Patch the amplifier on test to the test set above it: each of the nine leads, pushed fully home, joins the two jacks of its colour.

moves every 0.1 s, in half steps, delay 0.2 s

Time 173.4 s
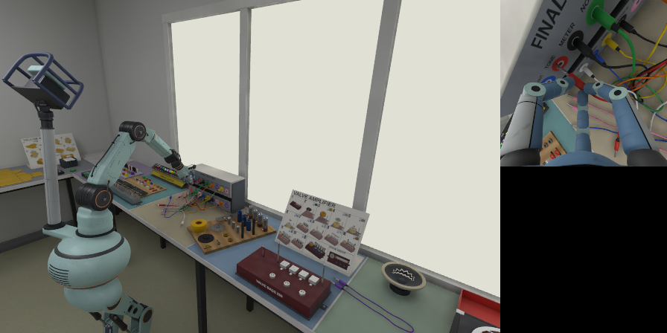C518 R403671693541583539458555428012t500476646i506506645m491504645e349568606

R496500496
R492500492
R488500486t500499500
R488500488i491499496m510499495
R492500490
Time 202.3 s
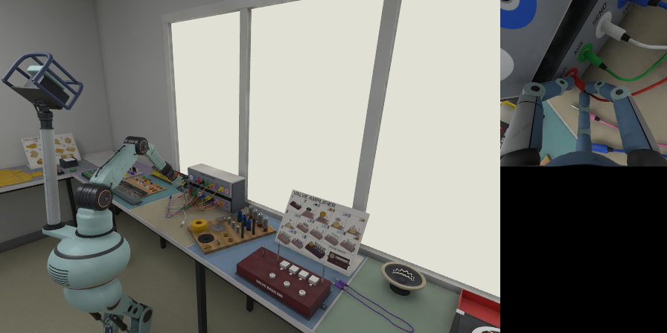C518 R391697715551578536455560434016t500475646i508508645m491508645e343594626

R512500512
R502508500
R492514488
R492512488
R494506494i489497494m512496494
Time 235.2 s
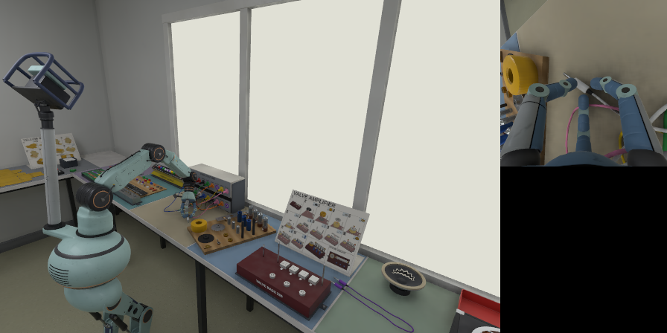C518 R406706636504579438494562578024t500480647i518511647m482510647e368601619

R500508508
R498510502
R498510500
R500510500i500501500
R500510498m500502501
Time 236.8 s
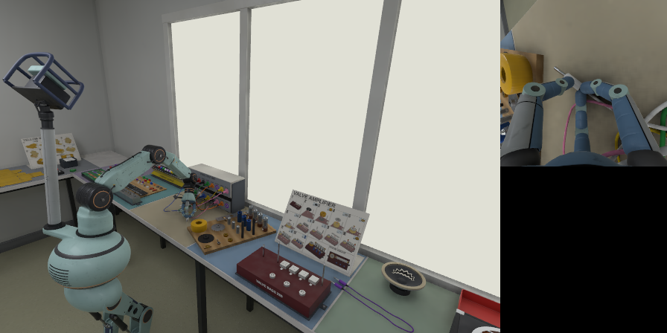C518 R406708637504579438494562578011t500475647i507500641m491500643e368604620

hold
hold
R500496498
R500492496
R496486490500504500500
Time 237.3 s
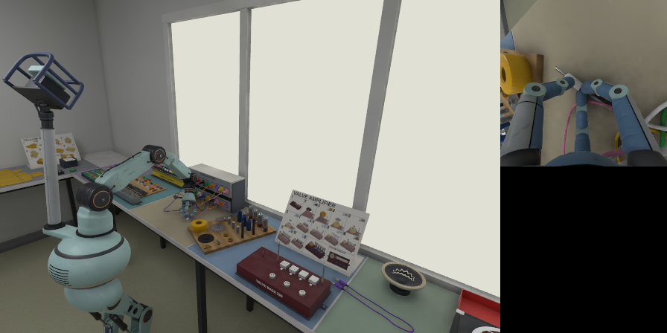C518 R406708637504579438494562578010t500476647i507500641m491500643e368603620

R490484482500510500500
R478482470498518500500
R466482462498528500500
R452482466500538500500
R440480477502548498500
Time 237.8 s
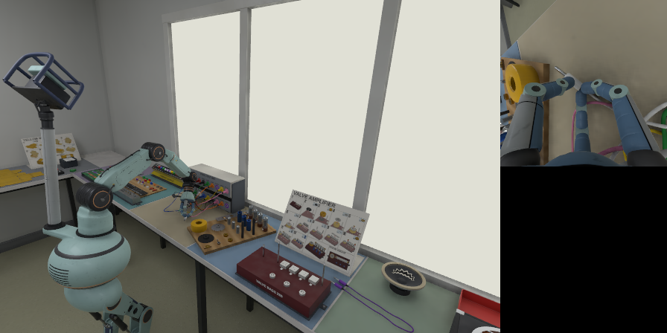C518 R403704632498578438502562578010t500476647i507500641m491500643e368596617

R430478493502560498500
R422476509502568500500
R418474523502574502500
R416470533500578502500
R424466543500580502500t500500499
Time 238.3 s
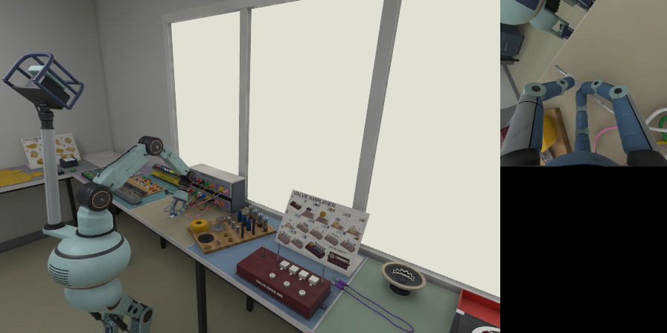C518 R383698630469580449542560568010t500476647i507501641m491500643e367587612

R436464551502580502500
R449462560502580500500t500501499
R457460570502582500500
R463458574502582502500
R469458574502582502500
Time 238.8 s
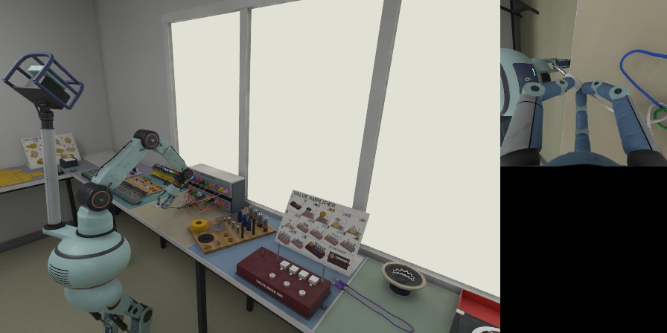C518 R364688646441580488579560516010t500476646i506501641m491500643e363576605

R483462574504580500500
R497464576506580494500
R511466580508582490500
R519470580510580488500
R525472578508578488500
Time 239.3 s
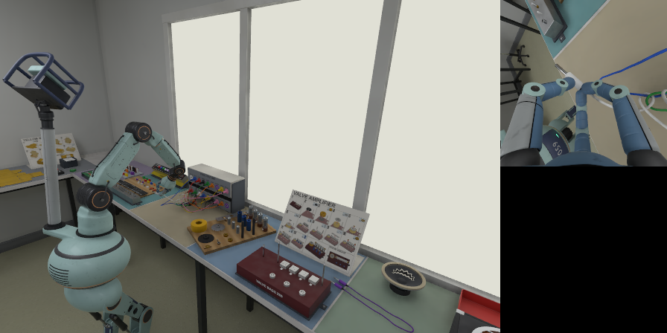C518 R360678668453581534571558460010t500476646i506501641m491500643e355565597

R527474578508578490500
R527480570508578492500
R527486562508578496500
R529494554506580498500
R530498548506580500500
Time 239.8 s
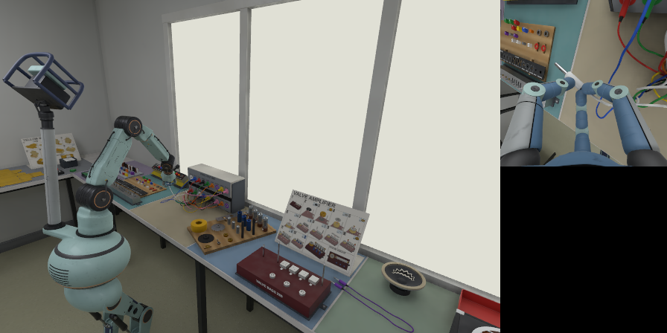C518 R368672688494580560530559425009t500476646i506502642m492500643e346560596

R532500546506580500500
R532502544506578502500
R528500542508574502500
R524500538508566502500
R518500528508548502500
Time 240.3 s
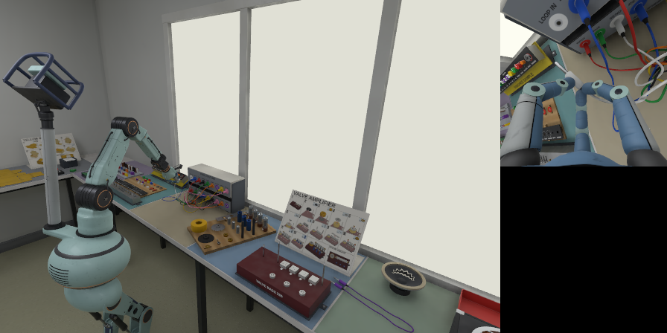C518 R377672698531578555477562425010t500476646i506502642m492500643e340565604

R510502518506530500500
R506500510502516500500
R502500504500506500500
R500498502
hold
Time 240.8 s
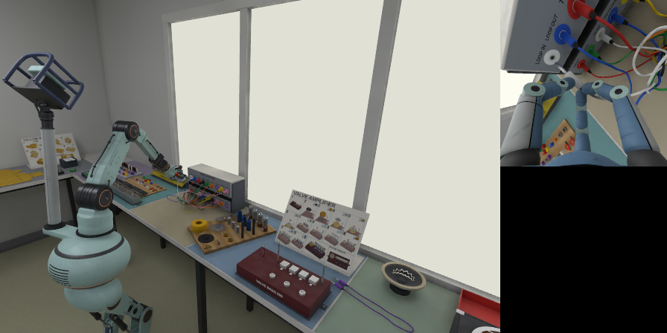C518 R381672703546576546454565439010t500476646i506502642m492500643e338569610

hold
hold
hold
R502502504
R504502508496500502500
R508504512494500504500
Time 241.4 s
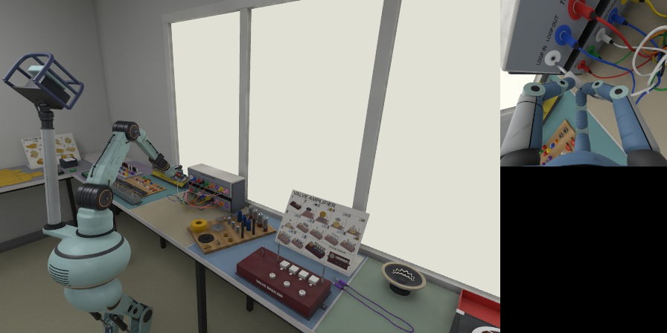C518 R381672703546576546454564439010t500476646i506502642m492500643e338569610

R510506514492498506500
R508504512494498506500
R504502510496498504500
hold
R502500502500500502500
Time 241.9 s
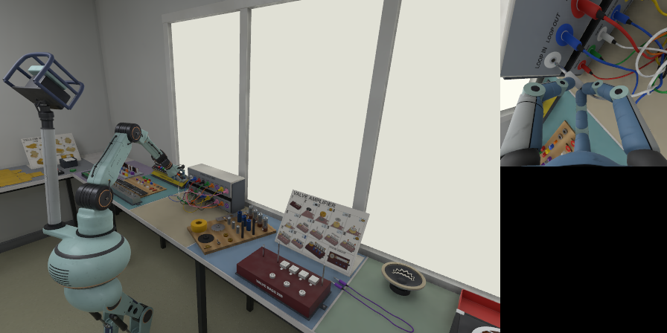C518 R383673706542580542452559435010t500476646i506502642m492500643e340572612

hold
hold
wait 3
R502502502
R504502506
R506502510
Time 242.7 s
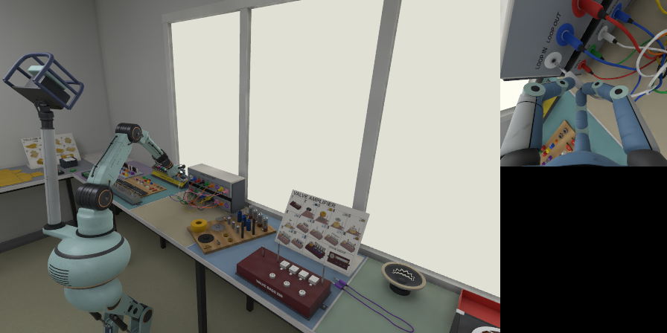C518 R383674707542581542452559435010t500476646i506502642m492500643e340572612

R508500512
R508500510
R506500506
Rt500499501
Rt500498502
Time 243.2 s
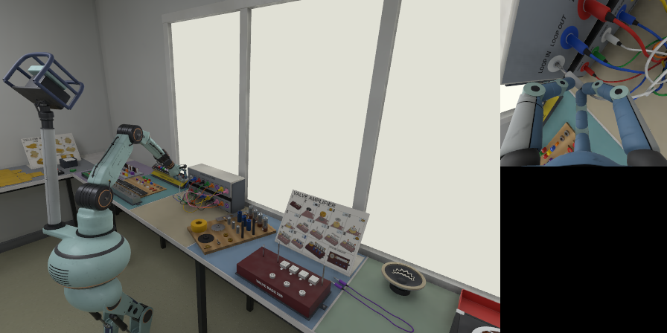C518 R385674709542581542452559435009t500476646i506503642m492500643e341574614

hold
Rt500499502
Rt500500501
R502496500502502500500t500502500
R502490498502502498500
R502486498502500498500t500501498
R500488498502500498500
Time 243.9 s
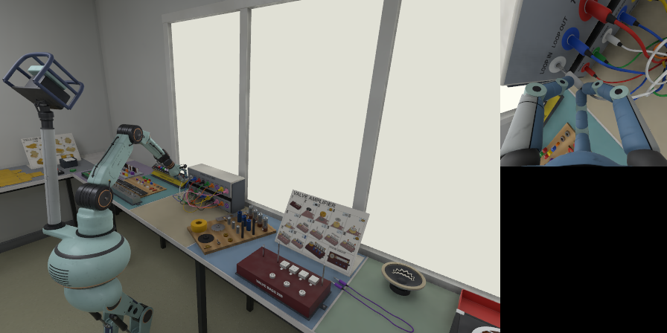C518 R385673709543580543452560436010t500476648i506503642m492500643e341573613

R504490504t500499499
R510492512
R516496518
R518498520
R518498520
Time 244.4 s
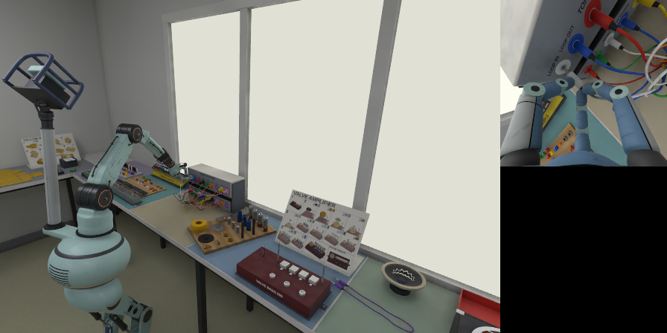C518 R387670710543579543452561437011t500475646i506504642m492502643e341574613

R520496522
R522496526
R524496526
R520496520
hold
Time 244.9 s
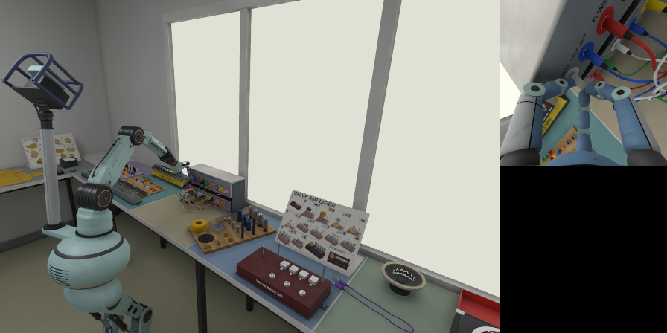C518 R390670714543580543452560436015t500475646i507509643m492507644e343577616

R506504506
R494510494
R490512488
R492508490i485494491m513496493
R496502494i485498491m513500493
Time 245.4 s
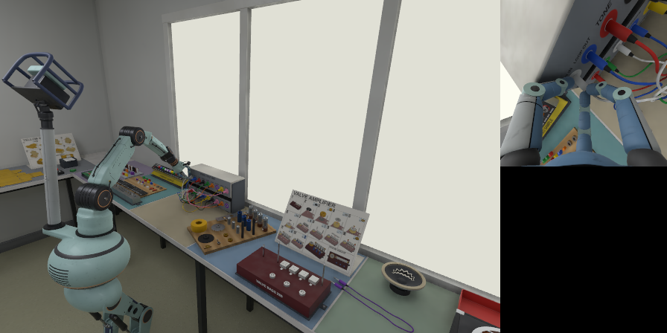C518 R390671714543579543452561437012t500475646i507504642m491503644e343576615

R498500496i485500491m513502494
hold
hold
Rt500505500i513508505m489510504
Ri515510505m487512504
R498498496i517510506m485513504
